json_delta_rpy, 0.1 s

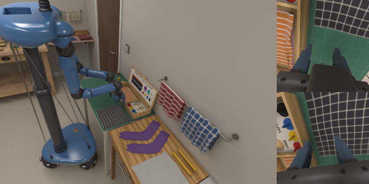R 447 -289 113, 13 0 -99, -99 0 -13, 53. L 448 -131 112, 13 0 -99, -99 1 -13, 51. Base. Camera -56 -1277 1108, 45 66 -60, 86 -50 10

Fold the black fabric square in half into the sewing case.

{"right": {"position": {"x": -10.1, "y": -11.3, "z": -3.9}, "rotation": {"roll": -0.2, "pitch": 1.1, "yaw": 0.0}}, "left": {"position": {"x": -9.9, "y": -10.5, "z": -4.2}, "rotation": {"roll": 0.1, "pitch": 1.0, "yaw": 0.0}, "grip": 0.58}}
